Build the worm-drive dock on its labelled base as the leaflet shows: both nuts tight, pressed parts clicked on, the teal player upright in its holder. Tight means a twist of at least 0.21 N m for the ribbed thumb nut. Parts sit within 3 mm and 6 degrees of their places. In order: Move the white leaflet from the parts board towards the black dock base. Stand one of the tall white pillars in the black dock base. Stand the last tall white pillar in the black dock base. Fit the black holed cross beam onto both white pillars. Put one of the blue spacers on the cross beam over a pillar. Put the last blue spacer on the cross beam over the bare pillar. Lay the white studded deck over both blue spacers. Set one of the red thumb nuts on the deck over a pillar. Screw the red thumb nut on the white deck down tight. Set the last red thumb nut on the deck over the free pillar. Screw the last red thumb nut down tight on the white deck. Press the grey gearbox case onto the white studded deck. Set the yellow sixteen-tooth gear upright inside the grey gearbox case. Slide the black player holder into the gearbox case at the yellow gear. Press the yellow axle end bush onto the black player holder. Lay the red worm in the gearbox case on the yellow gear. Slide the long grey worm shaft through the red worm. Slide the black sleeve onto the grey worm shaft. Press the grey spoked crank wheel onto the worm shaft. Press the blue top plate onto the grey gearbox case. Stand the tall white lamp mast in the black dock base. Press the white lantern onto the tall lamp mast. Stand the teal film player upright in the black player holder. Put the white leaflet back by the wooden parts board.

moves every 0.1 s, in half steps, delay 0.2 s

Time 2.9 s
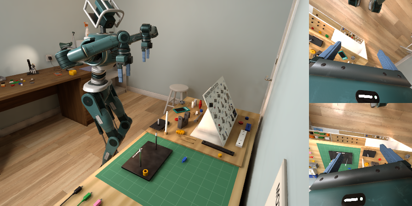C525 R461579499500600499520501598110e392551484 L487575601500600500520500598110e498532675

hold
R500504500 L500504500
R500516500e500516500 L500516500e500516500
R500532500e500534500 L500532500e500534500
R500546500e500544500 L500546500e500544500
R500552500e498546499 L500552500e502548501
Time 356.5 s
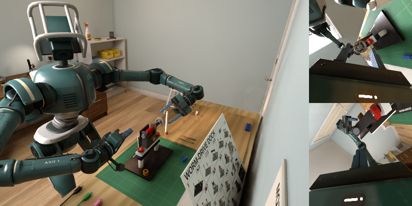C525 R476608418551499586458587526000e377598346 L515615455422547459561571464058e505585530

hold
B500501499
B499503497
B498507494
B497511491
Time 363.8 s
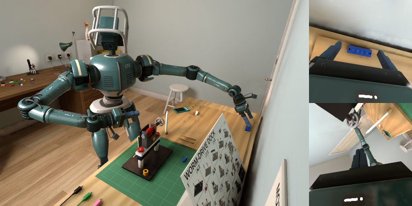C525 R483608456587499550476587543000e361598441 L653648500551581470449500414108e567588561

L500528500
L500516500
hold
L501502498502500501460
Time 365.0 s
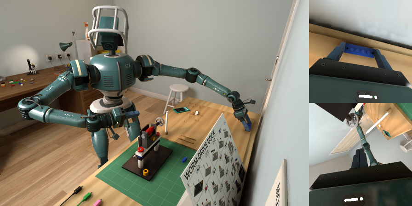C525 R483608456587499550476587543000e361598441 L653654500551581470449500414086e567590558

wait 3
R483488499 L500484500
R464472498 L498462499
R444456498 L488436493
R431448499 L473426486
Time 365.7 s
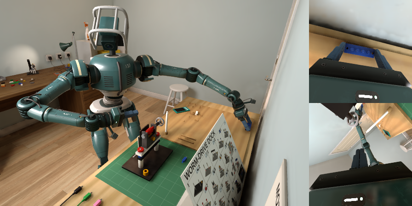C525 R481606456587499550476587543000e360598442 L653652500551581470449500414086e567589559

R442456499 L450424474
R461470499 L428430465
R481486498 L416438458
R494496499 L410446455
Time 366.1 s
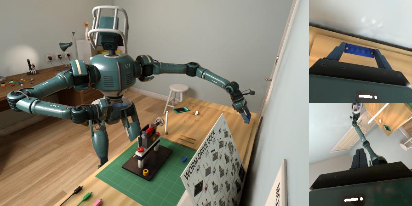C525 R467596456587500550476587543000e346591447 L642634494551580470449500414086e568580568

L407454454
L405458453501500503500
L404460450e499480487
L402464450e499476476
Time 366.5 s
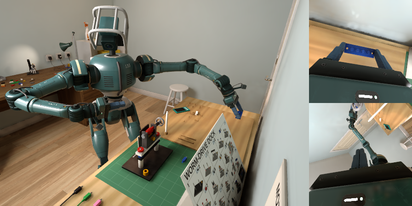C525 R466596456587500550476587543000e346590448 L622623484551581470449500414086e567576571

L401468452
L400470453
L401472452
L401474452
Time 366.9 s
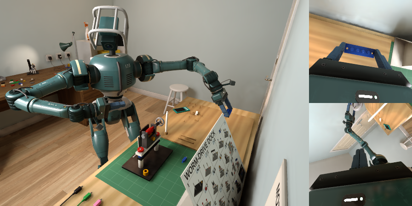C525 R466596456587500550476587543000e346590448 L600616474551581470449500414086e567572565

L401476452e491474444
L399476451
L399478451
L398480453
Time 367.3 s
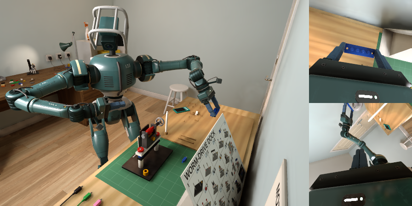C525 R466596456587500550476587543000e346590448 L578610463551581470449500414086e565567553

L398480453
L399482451e466474422
L399484451
L399484451500500500500
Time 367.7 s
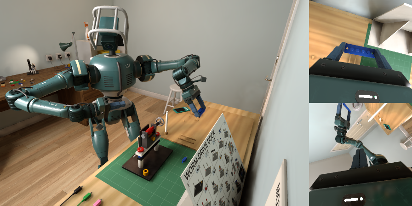C525 R466596456587500550476587543000e346590448 L555606452551581470449500414086e559562536

L398486453
L398488453
L397490450
L397492450
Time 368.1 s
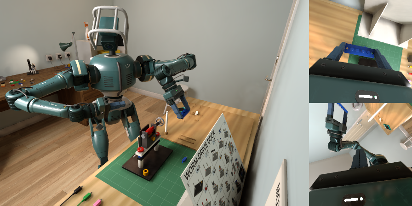C525 R466596456587500550476587543000e346590448 L533602442551581471450500414086e548559519

L397494452
L398496453e415490438
L406504456
L418514463
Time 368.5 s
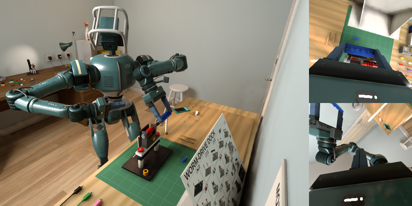C525 R466596456587500550476587543000e346590448 L510601431551581471450500414086e530557504

L450528479
L483534493
L499522497
L502508501
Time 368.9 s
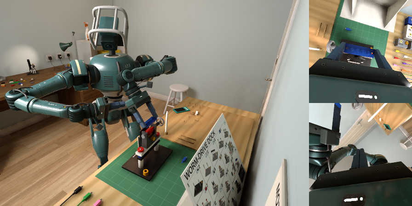C525 R466596456587500550476587543000e346590448 L498606426551581470449500414086e520560497

L500500500
hold
L500500500
hold
hold
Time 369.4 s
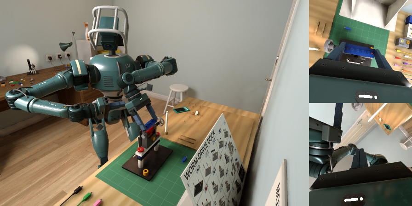C525 R466596456587500550476587543000e346590448 L498607426551581470449500414086e520560497

hold
L500510504
L501518509
L501520507
L501516503
L500516500
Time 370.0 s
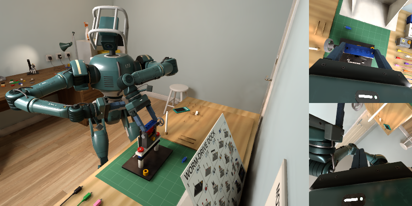C525 R466596456587500550476587543000e346590448 L498609427551581470449500414086e521561498

L500516500501500503500
L500522500
L498528499503500503500
L498534499
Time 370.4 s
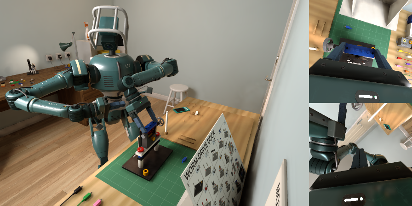C525 R466595456587500550476587543000e346590448 L499611427551581470449499414086e522562498

L498538499504500506500
L497542501
L497542501
hold
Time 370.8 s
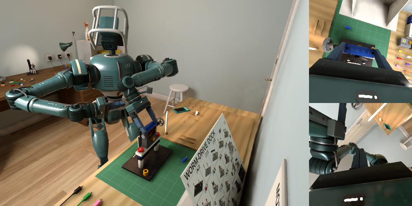C525 R466595456587500550476587543000e346590448 L499611427551580470450499414087e522563497

hold
L500530500
L500518500503500503500
L500510500
L500502500502500501500
L500496500
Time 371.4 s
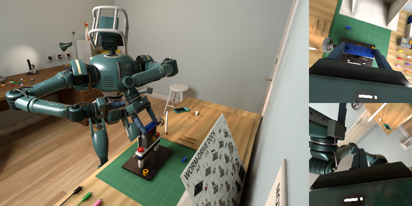C525 R466596456587500550476587543000e346591448 L499611427551580470450499414086e522563497

L500494500
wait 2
L500496500
L500500500502500501513
hold
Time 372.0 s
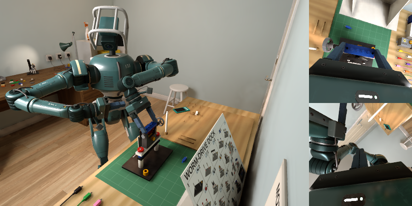C525 R466596456587500550476587543000e346590448 L499611427551581470450500414086e522562497

hold
hold
L499500502
L499486502
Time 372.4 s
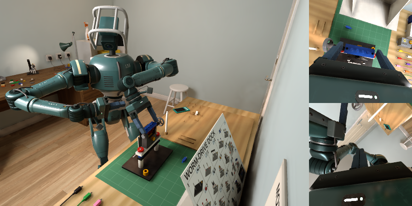C525 R466596456587500550476587543000e346590448 L499611427551581470450500414099e522562497

L500472500
L500466500
L500470500
L500482500
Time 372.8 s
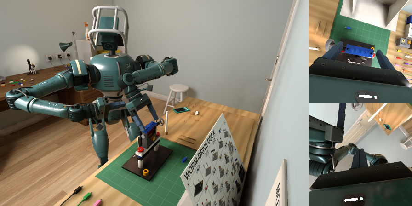C525 R466596456587500550476587543000e346590448 L499607427551581470450500414099e522561498

hold
hold
hold
R500484500 L500486500
R500468500 L500470500
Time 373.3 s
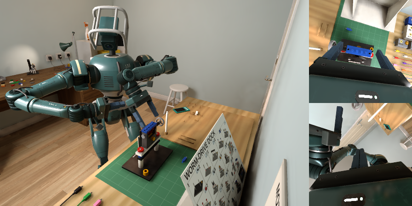C525 R466596456587500550476587543000e346590448 L499604427551581471450500414099e521559498

R500464500 L500464500
R501470498 L500470500
R501484498 L500484500
L500494500
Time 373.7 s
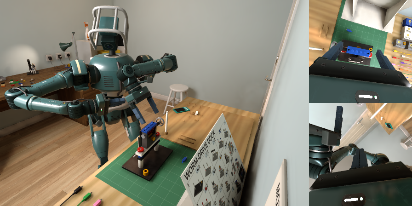C525 R466590456587500550476587543000e346588448 L499599427551581470450500414099e520556499

R500500500
hold
B500500501
B498504507
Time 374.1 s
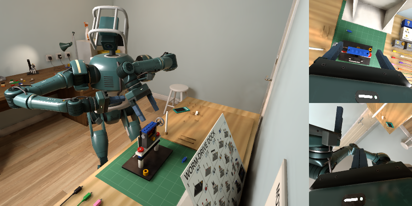C525 R466588456587500550476587543000e346588448 L499596427551581471450500414099e520555499

R500500500 B495511518
B492519531
R503498503500500500500 B489525541
B487529547
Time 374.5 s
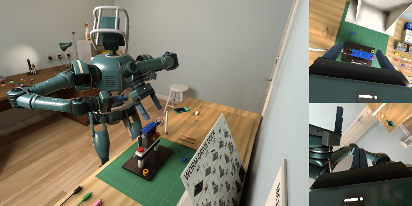C525 R474588461584500554474587542000e354588447 L508596434552581473454500411099e526555507

B486530549
B487528546
B489524540
B491519531
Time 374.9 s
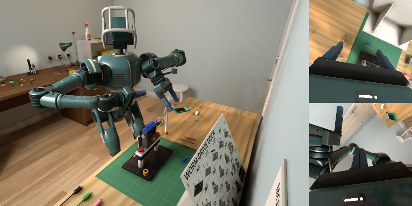C525 R495588480575500566468587537000e378588448 L532596458555581481468500405099e539555533

B495511519
B498505508
B499505508
B499512518
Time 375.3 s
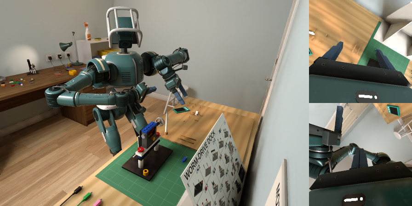C525 R503588489571500571465587535000e388588450 L542596470556581484474500403099e544555544

R503500503 B497520531
B496526540
B495530546
B494531547
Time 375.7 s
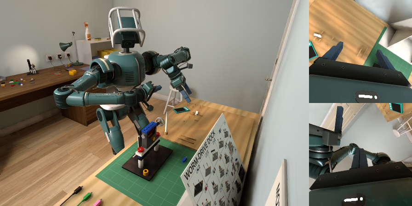C525 R512588498566499575463587533000e398588450 L552596481558581489481500402099e548555553

B494529545
B496525539
B497520531
B498513520
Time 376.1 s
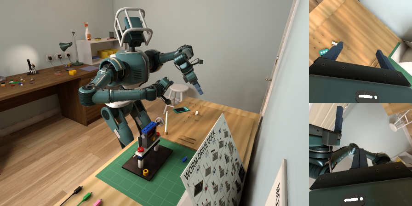C525 R531588521553500585459587527000e428588457 L573596511559581497496500400099e559555584

hold
hold
hold
hold
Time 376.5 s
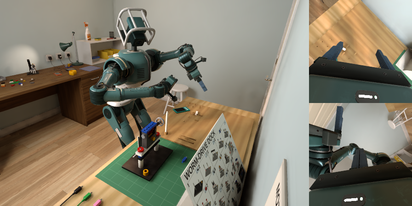C525 R535588527550500587458587525000e435588459 L578596518559581500499500400099e560555591

hold
hold
hold
R495508487484492497534
R488518473466482492500
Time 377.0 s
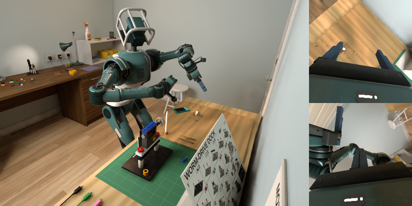C525 R535588526550499586458587525000e434588459 L577596517559581500499500400099e560555591

R481526462453472489500
R479532452444468489500
R477534447439466489500
R478534445438466487500
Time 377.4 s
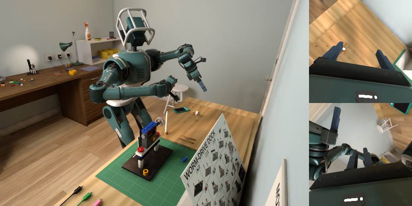C525 R532592519537522590462592493027e437583459 L577596517559581500499500400099e560555591

R479532443438464487500
R479532441438464487500
R480532439438466487500
R481530438438466487500
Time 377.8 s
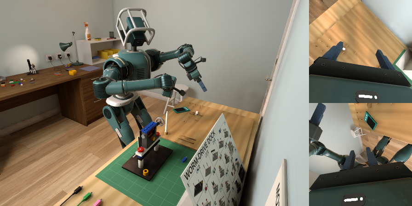C525 R527600507519560578479580444034e442577459 L577596517559581500499500400099e560555591

R481530438438466487500e501472503
R483530437438466487500
R484526435438466487500
R486524435440468488500
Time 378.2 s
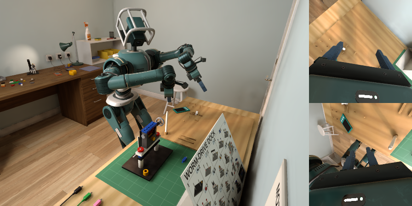C525 R523606495511585551502551414034e443573459 L577596517559581500499500400099e560555591

R488520445450472490500
R493512460464480493500
R496506479480490496500
hold
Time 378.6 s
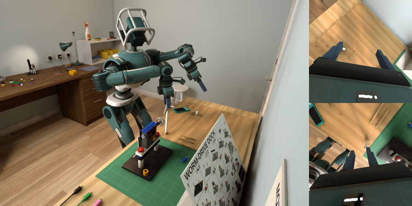C525 R520611481512599512527509404034e441570459 L577596517559581500499500400099e560555591

hold
hold
hold
hold
hold
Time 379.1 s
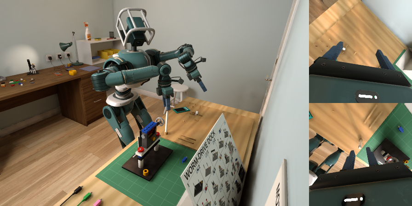C525 R520612478513599504531500405034e440570459 L577596517559581500499500400099e560555591

R503518503
R504536506499500502500
R504542506
R503540503
R502536501
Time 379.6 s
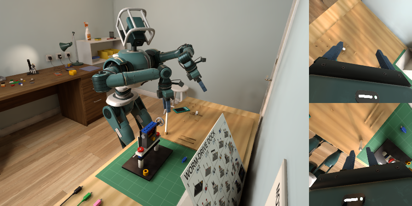C525 R520617479512599504531500405034e441572459 L577596517559581500499500400099e560555591

R502530501
R502518501
R500506500
hold
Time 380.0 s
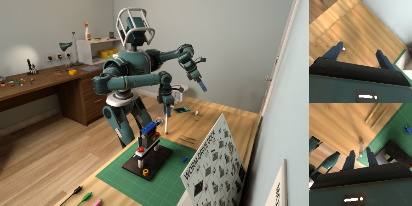C525 R521624480512599504531500405034e441574459 L577596517559581500499500400099e560555591

R500500500502500501466
hold
hold
hold
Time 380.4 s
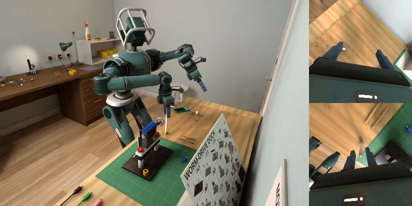C525 R521625480512599505531501405026e441575459 L577596517559581500499500400099e560555591

hold
hold
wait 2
R500482500
R500464500500500500500e499480502
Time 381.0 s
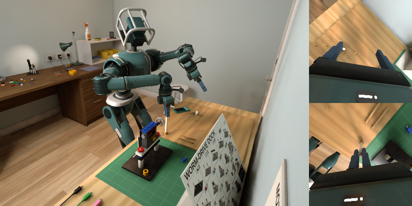C525 R521625480512599504531500405010e441575459 L577596517559581500499500400099e560555591

R500454496
R502454486500504500500
R505470452500510500500
R507490418500516500500
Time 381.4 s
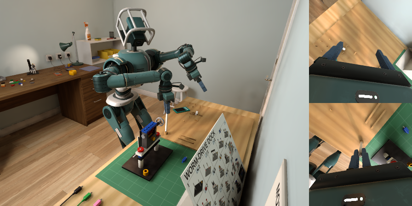C525 R521617479512599504531500405010e441571459 L577596517559581500499500400099e560555591

R506498398500522500500
R507498392498524499500
R505496391498524499500
R502496392498526499500
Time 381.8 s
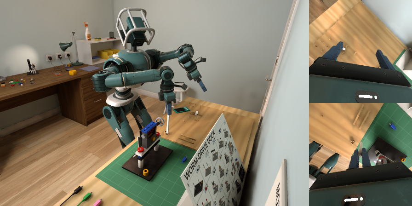C525 R522614464513599504520501402010e441571459 L577596517559581500499500400099e560555591

R498496393497528501500
R491496392497528501500
R483496393498532499500e519494502
R475496396498536499500e518488503
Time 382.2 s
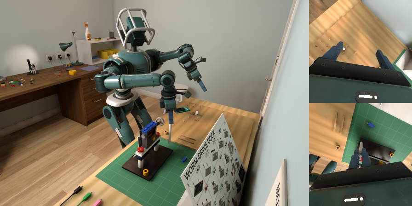C525 R523613440513599501500501400010e444572459 L577596517559581500499500400099e560555591

R456494403498540499500
R438494415497544501500
R420492433497546501500
R409494453498546499500
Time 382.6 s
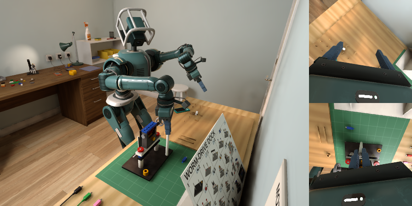C525 R516612417513599498474501404010e447570460 L577597517559581500499500400099e560555591

R407498469498542499500
R416504482500534500500
R451516492500520500500
R483528499
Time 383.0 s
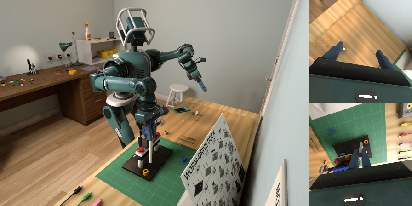C525 R497611406511599492443500418010e436571460 L577596517559581500499500400099e560555591

R498522499
hold
R500500500500500500500
hold
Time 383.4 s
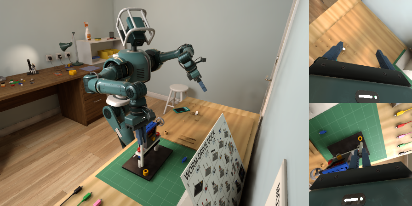C525 R491615405511599491436500424010e430573460 L577596517559581500499500400099e560555591

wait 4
R509506495
R517512492
R520516489
R515516489
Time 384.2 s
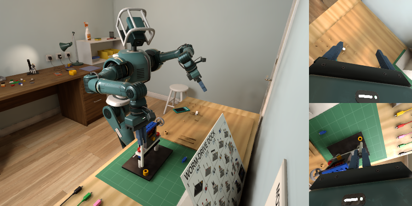C525 R492616404511599491436500424010e432573460 L577596517559581500499500400099e560555591

R509516493
R503516497
R502516501
R500520500
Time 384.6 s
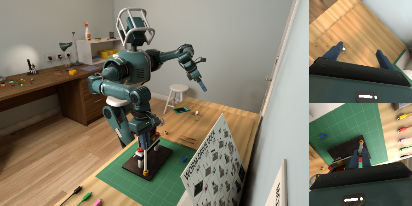C525 R495619402511599491435500424010e435574459 L577596517559581500499500400099e560555591

R501522498
hold
hold
hold
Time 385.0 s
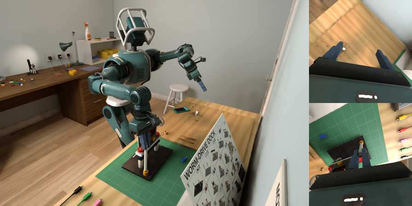C525 R495619402511599490435500424010e435574459 L577596518559581499499500400099e560555591

R498514499
R498508499
R497502501
R497498501
R497496503
R498498504
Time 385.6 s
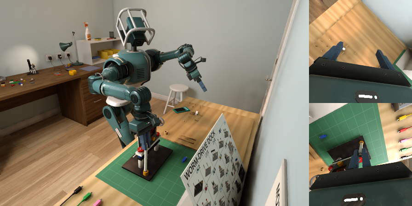C525 R495619402511599491436500424010e435574459 L577596517559581500499500400099e560555591

R499504502
R500510500
R500508500
hold
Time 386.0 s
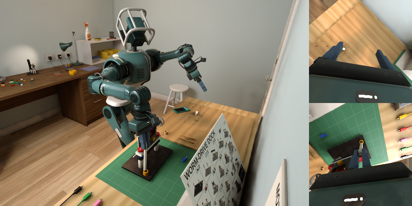C525 R494619403511599491436500424010e434574459 L577596517559581500499500400099e560555591

hold
R500502500
R501498498
R502496496
R504498495
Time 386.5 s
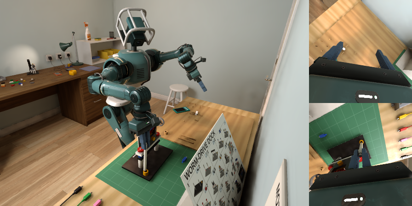C525 R495619403511599491435500424010e434574459 L577596517559581500499500400099e560555591

R503504497
R501510498
R498508499
hold
